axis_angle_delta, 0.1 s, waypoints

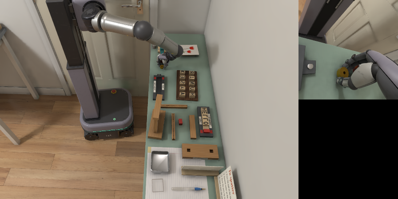R 434 -163 16, 0 0 -100, -59 80 0, 22, tips 13 20 105, 20 55 106, 6 55 106, -8 33 55. Base. Camera 234 -1249 1075, 7 61 -79, 99 -11 0

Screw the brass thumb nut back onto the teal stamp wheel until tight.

position: 0.0 0.0 2.0; gripper: 0.5; thumb: 0.1 1.3 -0.3; index: 0.0 -0.2 -0.1; middle: 0.0 -0.6 -0.2; ring: 0.0 0.1 -0.1
base: 0.0 0.0 0.1
